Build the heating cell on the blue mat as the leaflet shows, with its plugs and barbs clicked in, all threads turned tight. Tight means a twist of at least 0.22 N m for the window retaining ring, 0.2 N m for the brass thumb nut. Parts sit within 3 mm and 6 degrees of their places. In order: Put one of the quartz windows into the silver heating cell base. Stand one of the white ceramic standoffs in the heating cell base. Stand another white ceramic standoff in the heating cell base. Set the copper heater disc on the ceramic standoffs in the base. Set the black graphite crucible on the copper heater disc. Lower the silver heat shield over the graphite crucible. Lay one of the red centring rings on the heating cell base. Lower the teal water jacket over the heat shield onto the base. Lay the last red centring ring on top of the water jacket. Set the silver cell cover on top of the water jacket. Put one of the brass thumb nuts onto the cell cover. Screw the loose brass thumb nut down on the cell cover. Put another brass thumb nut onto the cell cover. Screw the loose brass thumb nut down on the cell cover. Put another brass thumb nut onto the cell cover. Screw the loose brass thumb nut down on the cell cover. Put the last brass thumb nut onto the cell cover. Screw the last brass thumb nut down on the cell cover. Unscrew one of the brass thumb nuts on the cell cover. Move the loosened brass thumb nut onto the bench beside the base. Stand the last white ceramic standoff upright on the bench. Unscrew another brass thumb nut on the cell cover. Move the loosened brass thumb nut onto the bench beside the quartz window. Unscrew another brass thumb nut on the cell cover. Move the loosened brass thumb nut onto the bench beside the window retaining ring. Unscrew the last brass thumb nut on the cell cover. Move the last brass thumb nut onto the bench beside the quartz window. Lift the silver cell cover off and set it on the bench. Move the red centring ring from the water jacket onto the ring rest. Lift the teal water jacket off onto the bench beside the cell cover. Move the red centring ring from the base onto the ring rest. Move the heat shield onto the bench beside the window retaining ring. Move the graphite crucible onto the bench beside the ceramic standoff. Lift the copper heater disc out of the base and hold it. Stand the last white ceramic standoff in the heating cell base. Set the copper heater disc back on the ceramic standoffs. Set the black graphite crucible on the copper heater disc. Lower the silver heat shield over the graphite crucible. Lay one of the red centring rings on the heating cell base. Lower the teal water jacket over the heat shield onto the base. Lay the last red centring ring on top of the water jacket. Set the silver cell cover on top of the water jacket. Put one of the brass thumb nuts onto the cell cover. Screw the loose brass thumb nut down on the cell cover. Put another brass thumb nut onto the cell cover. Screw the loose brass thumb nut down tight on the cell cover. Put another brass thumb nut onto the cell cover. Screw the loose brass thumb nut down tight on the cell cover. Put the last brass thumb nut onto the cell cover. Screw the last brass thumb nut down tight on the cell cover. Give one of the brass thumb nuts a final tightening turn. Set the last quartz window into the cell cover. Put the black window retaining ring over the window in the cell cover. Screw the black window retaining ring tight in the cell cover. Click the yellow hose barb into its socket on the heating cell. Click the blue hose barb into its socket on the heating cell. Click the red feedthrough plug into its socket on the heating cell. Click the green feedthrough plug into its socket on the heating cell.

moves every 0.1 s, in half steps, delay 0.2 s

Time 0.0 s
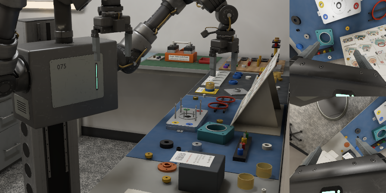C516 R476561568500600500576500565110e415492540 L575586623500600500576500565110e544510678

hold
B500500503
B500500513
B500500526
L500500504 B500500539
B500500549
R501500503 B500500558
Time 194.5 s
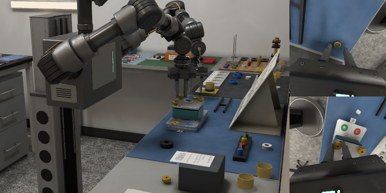C516 R540620660500600500600500495025e502529613 L564633729500600500401500517038e542542781

R500500500500616500500
R500498500500616500500
R502498501500618500500e504508495
R502498501500616500500e500500500
R502498501500616500500e498496499
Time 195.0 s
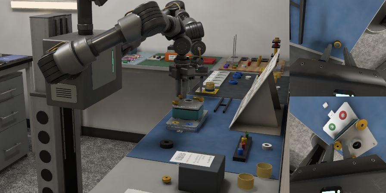C516 R540620660499600500545500411025e505535610 L564633729500600500401500517038e542542781

R502498501500614500500e498496499
R503498499500614500500e500498500
R501498498498616499500e497496501
R501498498498618499500e499500502
R501498498498616499500e497496501
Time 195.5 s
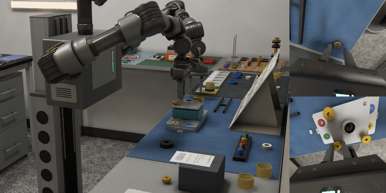C516 R540620660500600501445500417025e505534610 L563633729500600500401500517038e542542781

R501498498500614500500e502502501
R501498498500616500500e499498502
R501498498500614500500e499498502
R501498498499616502500e498498504
R501498498499616502500e498496504
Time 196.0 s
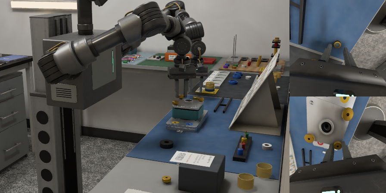C516 R540620660500600501400500506025e505535609 L563633729500600500401500517038e542542781

R501498498500616500500e501500503
R501498498500616500500e499496502
R501498498500608500500
R501498498498572499500
R501498498500530500510
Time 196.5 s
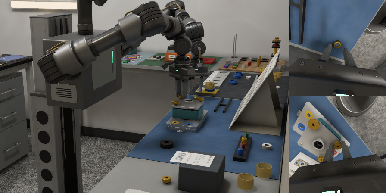C516 R540620660500600500455500589025e506535609 L563633729500600500401500517038e542542781

R500498500500506500500
R500498500500490500500
R500498500500446500500e490480509
R498500499500402500500
R498500499500382500500
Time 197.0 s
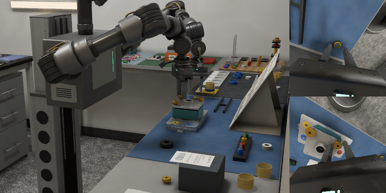C516 R540620660500600501453500588035e505534610 L564633729500600500401500517038e542542781

R498500499500378500500
R500500500500378500500e483470515
R500500500500376500500
R500498500501376498500
R498500499501376498500e481472516
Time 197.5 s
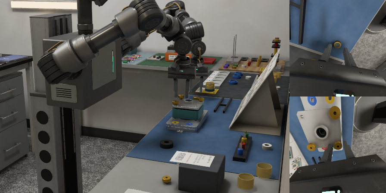C516 R540620660500600500400500498035e502527613 L564633729500600500401500517038e542542781

R498500499500378500500
R500500500500376500500
R500498500502376501500e489486511
R501498498500378500500e497496501
R501500498500378500500e503504497
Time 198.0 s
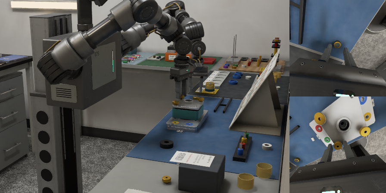C516 R540620660500600500459500409035e497522618 L563633729500600500401500517038e542542781

R500500500500376500500e501502498
R500500500502378501500e497498501
R500500500500378500500e498498499
R498500499501378498500e502502496
R498500499500378500500e501500498
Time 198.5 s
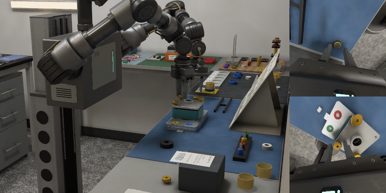C516 R540620660500600500564500423035e497522618 L563633729500600500401500517038e542542781

R500500500500376500500e499498502
R502498501500376500500e500500500
R500500500502378501500e502504496
R500500500502378501500e501500498
R500500500500378500500e499498502
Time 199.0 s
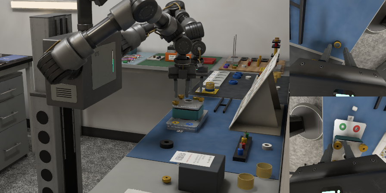C516 R540620660500600500597500523035e498522617 L563633729500600500401500517038e542542781

R500498500500384500487e500500500
R498500499500426500500
R500500500500468500500
R500500500500492500500
hold
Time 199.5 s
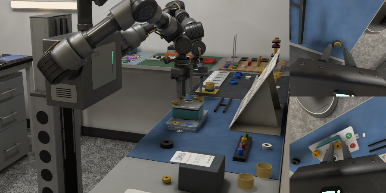C516 R540619660500600500552500585025e497522618 L564633729500600500401500517038e542542781

R500500500500500500495
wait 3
R500500500500550500500
R500500500500600500500
R500500500500620500500
R500500500500622500500
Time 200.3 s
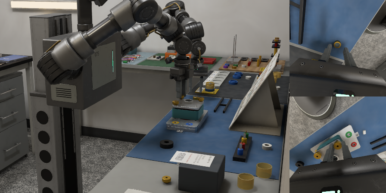C516 R540620660500600500578500563025e499524616 L563633729500600500401500517038e542542781

R500500500500622500500
R500500500500622500500
R500500500500624500500
R502500501500622500500
R502500501500622500500
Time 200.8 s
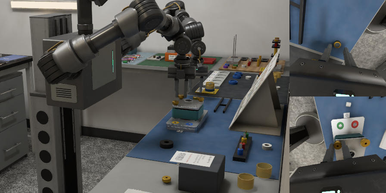C516 R540620659500600500591500458025e503531611 L563633729500600500401500517038e542542781

R502500501500622500500e507514494
R502500501500622500500e501502498
R502500501498624499500e501502498
R503500499498624499500e500500500
R503500499500618500500e501502498
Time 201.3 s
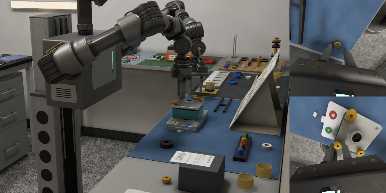C516 R540620660499600500503500400025e505535610 L563633729500600500401500517038e542542781

R503500499500590500500
R503500499498560499500e497496501
R501500498498544499500e496490505
R501500498498540499500
R501500498500540500500
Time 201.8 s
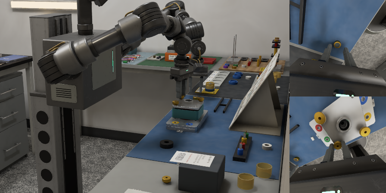C516 R540620660500600500435500424025e505535610 L563633729500600500401500517038e542542781

R501500498500546500500e497496501
R501500498500574500500e498496504
R501500498498602499500e497494503
R501500498498620499500e499500502
R501500498500622500500e499498502
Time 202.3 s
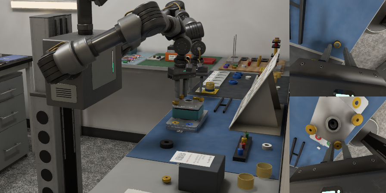C516 R540620660500600501403500474025e505535609 L563633729500600500401500517038e542542781

R501502498500622500500e500500500
R501502498500624500500e502502501
R501502498499624502500e501500503
R501502498499614502500
R501500498500576500500e503506499
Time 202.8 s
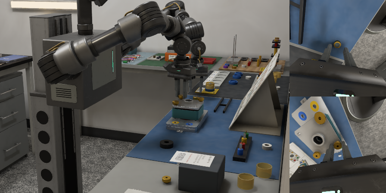C516 R540620660500600500434500575025e505534609 L563633729500600500401500517038e542542781

R501500498500532500510
hold
R500500500500490500500
R498502499500446500500
R498500499500402500500
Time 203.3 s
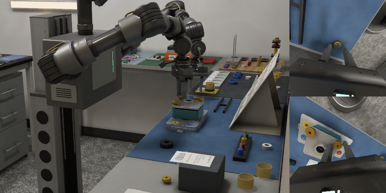C516 R540620660500600500461500592035e506535609 L564633729500600500401500517038e542542781

R499500502500382500500e485470511
R499500502500380500500
R500500500500378500500
R501498498500376500500e482472512
R499498497502376501500
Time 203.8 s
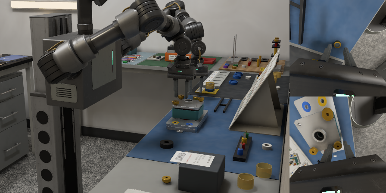C516 R540620660500600500402500518035e503529612 L563633729500600500401500517038e542542781

R498500499502378501500e480472518
R500500500501378498500
R500498500501378498500
R500498500500378500500e492490508
R500500500500376500500e500500500
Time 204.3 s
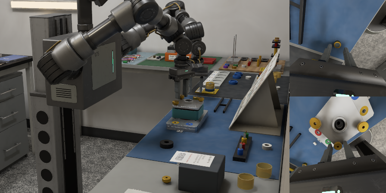C516 R540620660500600500442500419035e498522617 L563633729500600500401500517038e542542781

R500502500500378500500e503504497
R500500500502378501500e500498500
R500498500502378501500e498498499
R500498500501378498500e501500498
R498500499501378498500e502502496
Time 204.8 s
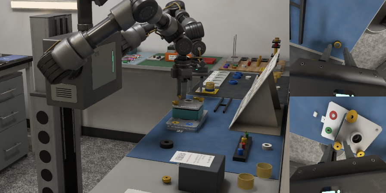C516 R540620660499600500547500412035e498522618 L564633729500600500401500517038e542542781

R500500500500378500500e499500502
R500500500500376500500e499500502
R500500500500376500500e500500500
R498500499500376500500e502502496
R500500500500376500500e500500500
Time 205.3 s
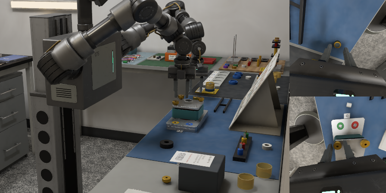C516 R540620660500600500600500504035e498522617 L564633729500600500401500517038e542542781

R500500500500378500500e497498501
R500500500500386500487e501500498
R500500500500424500500
R501498498500468500500
hold
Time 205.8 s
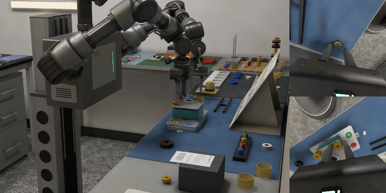C516 R540620660500600500552500585025e498522617 L563633729500600500401500517038e542542781

hold
R501500498500500500495
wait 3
R500500500500550500500
R500500500500600500500
R500500500500622500500
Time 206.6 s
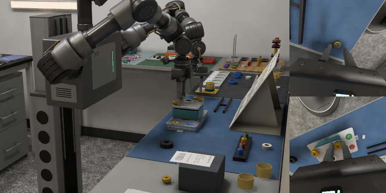C516 R540620660500600500551500586025e498523617 L563633729500600500401500517038e542542781

R500500500500624500500
R500500500500624500500
R500500500500624500500
R500500500500622500500
R500500500500622500500
